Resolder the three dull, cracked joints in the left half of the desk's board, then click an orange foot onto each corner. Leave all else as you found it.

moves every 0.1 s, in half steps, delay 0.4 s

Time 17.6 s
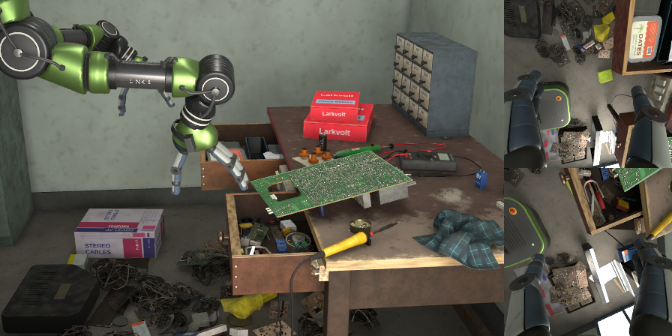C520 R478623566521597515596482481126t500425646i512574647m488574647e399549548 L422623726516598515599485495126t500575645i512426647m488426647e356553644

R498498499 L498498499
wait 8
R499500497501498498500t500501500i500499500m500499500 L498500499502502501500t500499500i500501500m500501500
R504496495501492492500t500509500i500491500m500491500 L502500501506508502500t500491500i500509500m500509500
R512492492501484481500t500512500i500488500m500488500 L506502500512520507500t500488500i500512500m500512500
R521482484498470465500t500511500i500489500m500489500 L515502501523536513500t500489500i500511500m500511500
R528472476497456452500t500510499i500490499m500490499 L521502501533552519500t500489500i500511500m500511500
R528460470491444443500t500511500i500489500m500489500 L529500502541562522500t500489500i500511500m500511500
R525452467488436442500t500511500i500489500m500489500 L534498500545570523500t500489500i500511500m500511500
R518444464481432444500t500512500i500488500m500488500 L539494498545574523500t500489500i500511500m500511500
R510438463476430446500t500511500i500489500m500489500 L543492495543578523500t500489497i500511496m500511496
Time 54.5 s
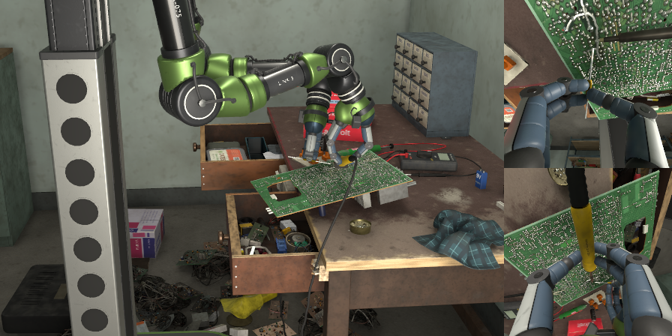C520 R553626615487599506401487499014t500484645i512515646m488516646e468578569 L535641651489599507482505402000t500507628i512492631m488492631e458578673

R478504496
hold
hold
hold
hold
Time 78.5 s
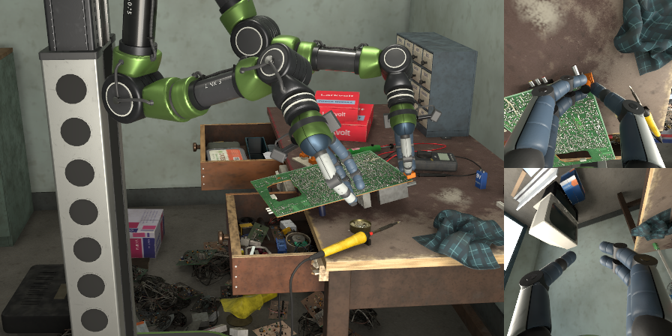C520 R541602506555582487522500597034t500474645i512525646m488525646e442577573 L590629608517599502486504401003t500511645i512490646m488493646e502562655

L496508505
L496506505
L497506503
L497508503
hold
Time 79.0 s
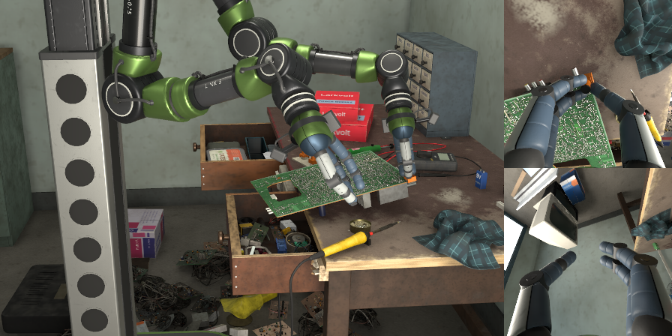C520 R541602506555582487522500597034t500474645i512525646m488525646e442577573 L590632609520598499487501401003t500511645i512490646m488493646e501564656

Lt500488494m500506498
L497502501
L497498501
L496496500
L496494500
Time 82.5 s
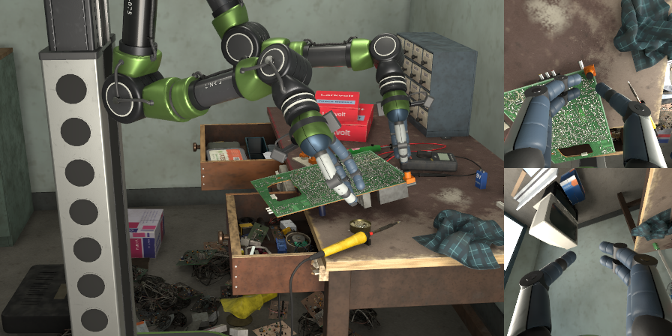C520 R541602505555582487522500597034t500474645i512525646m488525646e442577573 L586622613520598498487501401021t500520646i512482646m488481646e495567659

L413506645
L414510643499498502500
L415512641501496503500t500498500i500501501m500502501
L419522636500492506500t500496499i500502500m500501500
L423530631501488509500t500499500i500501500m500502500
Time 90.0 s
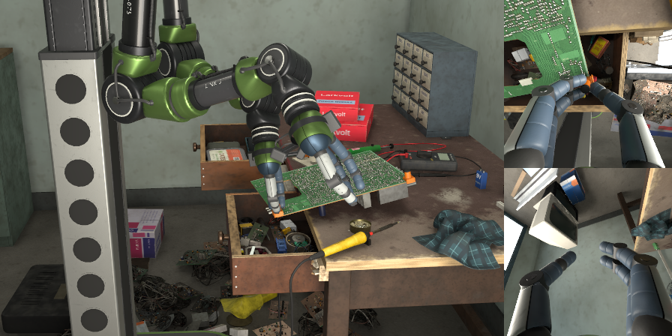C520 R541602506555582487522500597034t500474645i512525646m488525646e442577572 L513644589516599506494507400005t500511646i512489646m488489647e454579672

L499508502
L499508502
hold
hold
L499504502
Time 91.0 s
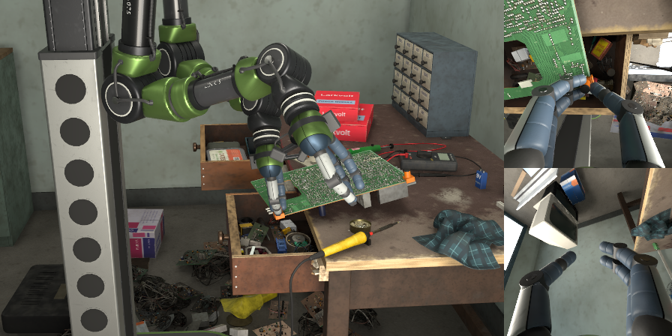C520 R541602506555582487522500597034t500474645i512525646m488525646e442577572 L514646590516599507495507400005t500510645i512489646m488488647e454579672

Lt500488495i500508497m500510496
Lt500490496i500507497m500509496
L497496501
hold
hold
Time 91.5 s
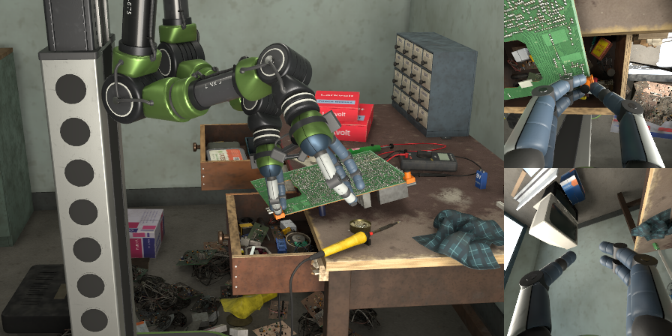C520 R541602506555582487522500597034t500474645i512525646m488525646e442577572 L514646590515599507495508400005t500510645i512489646m488488647e454579672

hold
L497496501
hold
hold
hold
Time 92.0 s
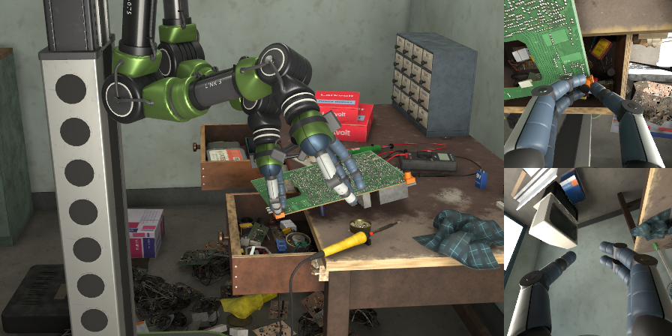C520 R541602506555582487522500597034t500474645i512525646m488525646e442577572 L514645590516599507495508400005t500510645i512489646m488488647e454579672

hold
hold
hold
Lt500488495i500509497m500510496
Lt500489495i500508497m500509496
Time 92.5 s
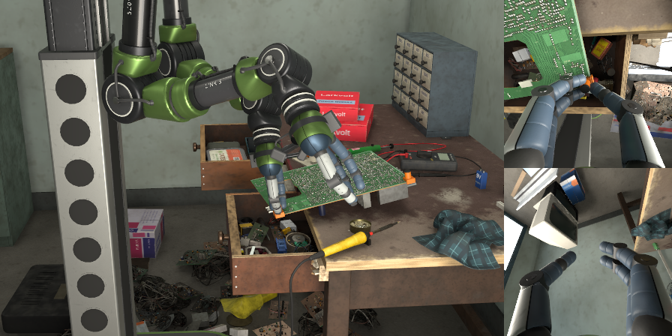C520 R541602506555582487522500597034t500474645i512525646m488525646e442577572 L514645590516599507495508400005t500510645i512489646m488488647e454579672

Lt500490496i500507497
hold
hold
hold
L496496500
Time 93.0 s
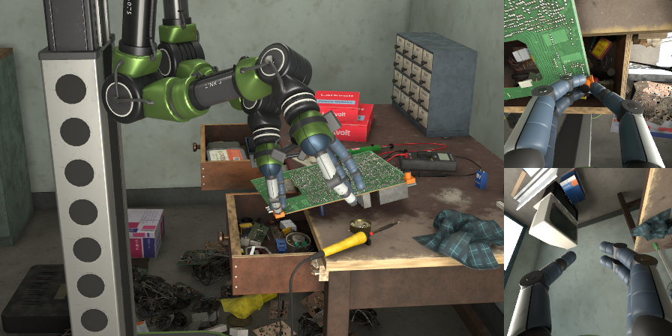C520 R541602506555582487522500597034t500474645i512525646m488525646e442577572 L514645590515599507495508400005t500510645i512489647m488488647e454579672

hold
Li500508497
Lt500489495i500509497m500511496
Lt500487494i500510496m500512495
Li500511496
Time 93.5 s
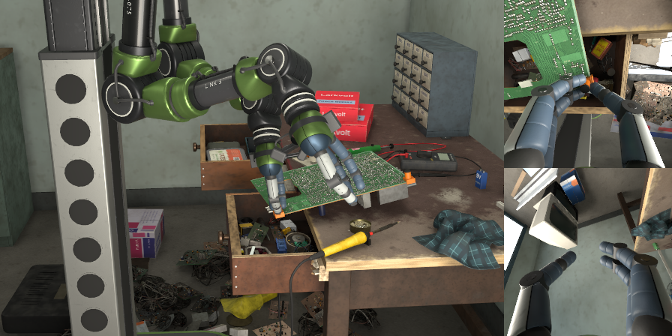C520 R541602506555582487522500597034t500474645i512525646m488525646e442577572 L514645590516599507495508400005t500510645i512488646m488488647e454579672

L498498499
hold
hold
L498500499
L499502497i500510496
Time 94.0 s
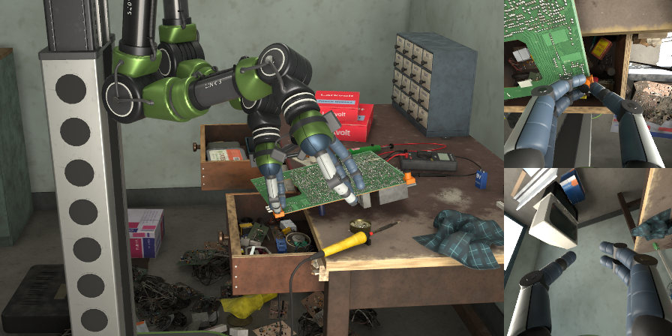C520 R541602506555582487522500597034t500474645i512525646m488525646e442577572 L514645590516599507495508400005t500510645i512488647m488488648e454579672

Lt500492496i500506497m500508496
Lt500502499i500499499m500500498
Lt500509500i500494500m500494499
Lt500510500i500493500m500493499
Lt500508501i500494500m500493500
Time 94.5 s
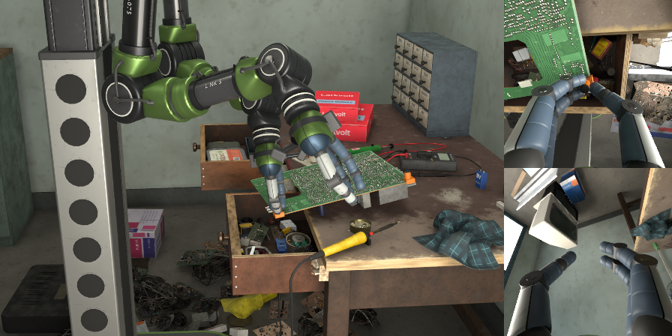C520 R541602506555582487522500597034t500474645i512525646m488525646e442577572 L514645590515599507495508400005t500510645i512488647m488488648e454579672

L497500501i500497500m500497500
hold
L497498501
L495484502i500501500
L493468502
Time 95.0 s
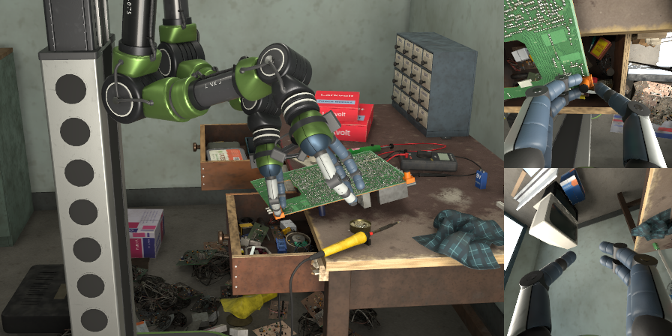C520 R541602506555582487522500597034t500474645i512525646m488525646e442577572 L514645590516599507495508400020t500519645i512482646m488482646e454579672

L489450500
L489442507
L501442532
L513448567
L531462606
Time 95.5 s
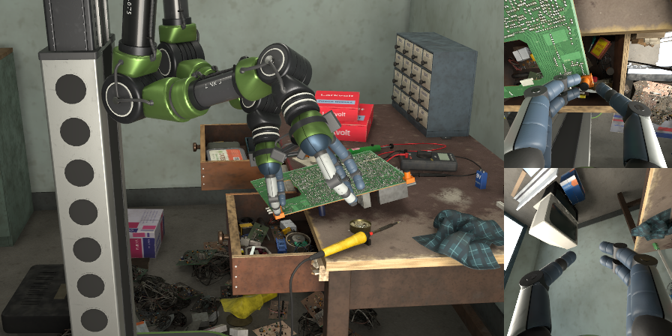C520 R541602506555582487522500597034t500474645i512525646m488525646e442577572 L513643590516599507495507400022t500520646i512481646m488481646e454579672

L544476634
L551486649
L554490657
L555492660
L555492660
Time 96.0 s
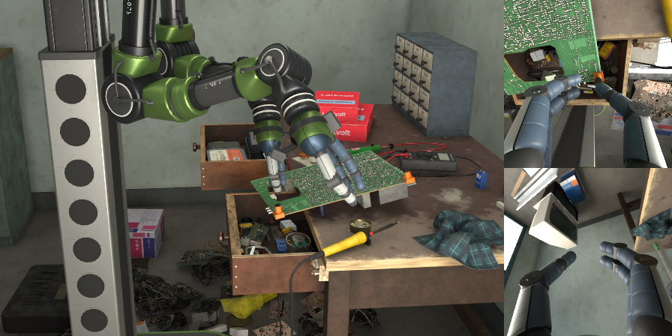C520 R541602506555582487522500597034t500474645i512525646m488525646e442577572 L516633600515599506495507400021t500520646i512482646m488481646e448578678

L555492660
L554492662
L554494662
L557496660t500498500i500501500m500502500
L556500658501496503500t500496499i500502500
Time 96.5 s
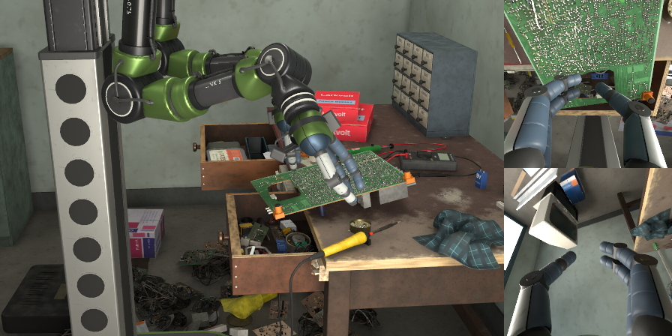C520 R541602506555582487522500597034t500474645i512525646m488525646e442577573 L526631628515599506495507400021t500520646i512482646m488481646e440578680

L555506653500494504500t500498500i500501500
L553516648498490510500t500496499i500502500m500502500
L551524643496486511500t500501500i500500501m500500501
L548532634494482515500
L543536623492480516500i500499500
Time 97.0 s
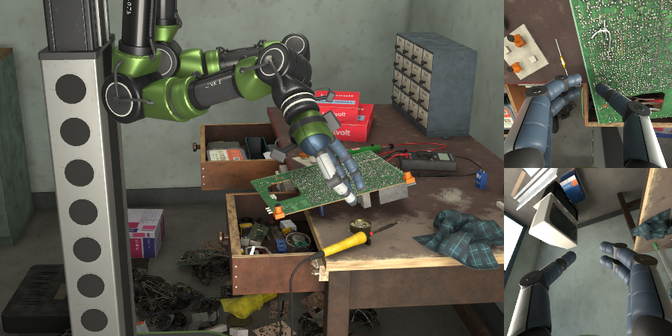C520 R541602506555582487522500597034t500474645i512525646m488525646e442577572 L537630659515599505495506400019t500518645i512483646m488482646e443578674

L536534603494482517500
L526528578494484515500
L516516549
hold
hold
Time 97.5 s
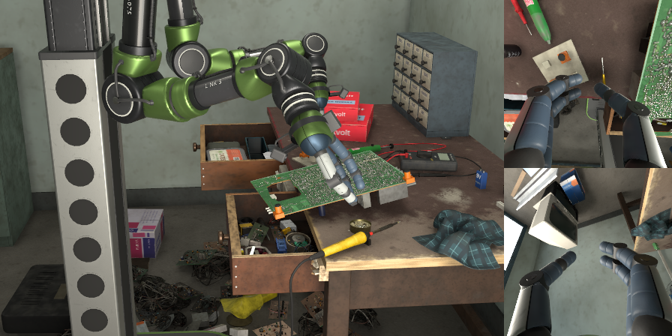C520 R541602506555582487522500597034t500474645i512525646m488525646e442577572 L547635687507600502504502400018t500518645i512483647m488483647e461578676

L499500502
hold
hold
hold
L510514502500498500500
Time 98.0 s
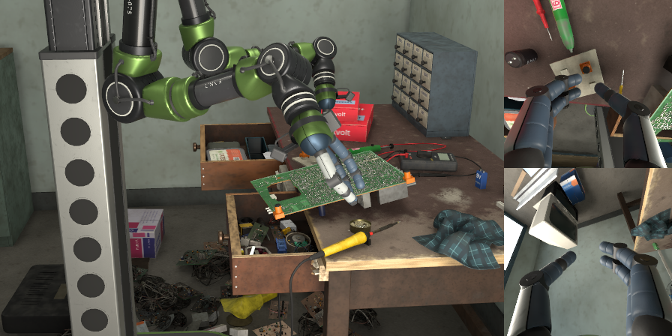C520 R541602506555582487522500597034t500474645i512525646m488525646e442577573 L551639697500600500511500401019t500518645i512483647m488483647e470577681

L518530503500496500500
L520542503
L514546503
L508542501
L502538501t500496500i500504500m500506499
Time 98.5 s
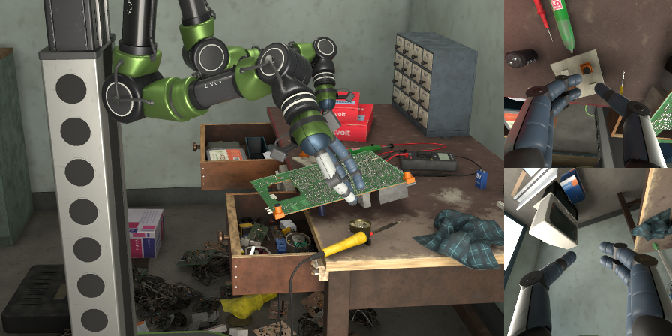C520 R541602506555582487522500597034t500474645i512525646m488525646e442577573 L551639697500600500511500401019t500518645i512483647m488483647e470577681

L500524500i500505500
L498512499t500496500i500505500m500506499
L498504499t500496500i500505500m500505500
Lt500496500i500505500m500504500
Lt500496500i500505500m500504500
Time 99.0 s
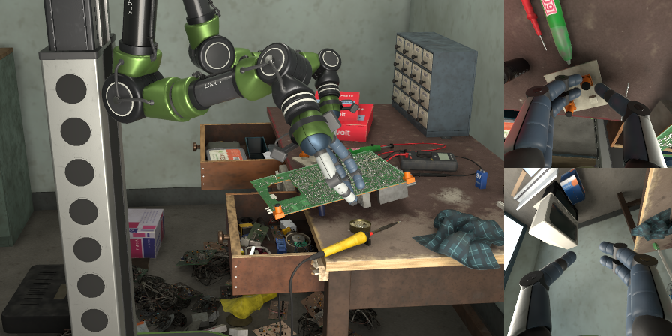C520 R541602506555582487522500597034t500474645i512525646m488525646e442577573 L554648697500600500513500401015t500516645i512484647m488485647e474576682

Lt500499500i500501500m500501500
Lt500495498i500504498m500503499
Lt500490495i500508496m500507497
Lt500487494i500511495m500510496
L498498499
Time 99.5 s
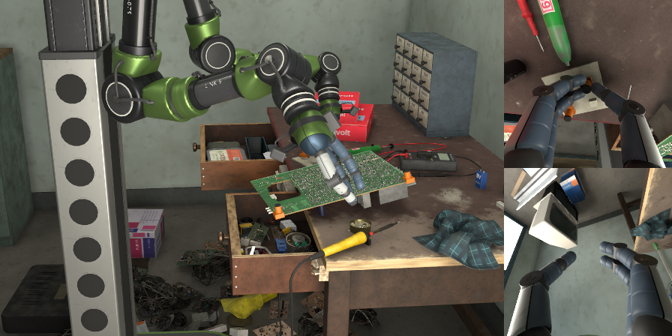C520 R541602506555582487522500597034t500474645i512525646m488525646e442577573 L554649697500600500513500401006t500513646i512489647m488490647e474576682

L498482499m500510496
L498460499i500511495
L498436499t500490496
L490422492t500494497i500507497m500506497
L463428467
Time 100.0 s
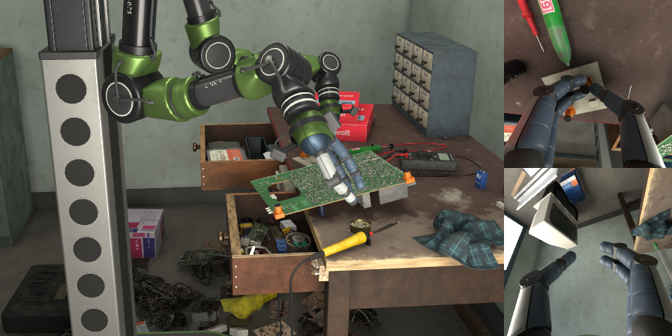C520 R541602506555582487522500597034t500474645i512525646m488525646e442577573 L554649697500600500513500401003t500510644i512490647m488491646e474576682

L430442435t500493497m500507497
L400462409501506498500t500491497i500508497
L383478392500510494500t500490496i500509496m500508496
L375492384502516490500i500510496m500509496
L374502382502520488500
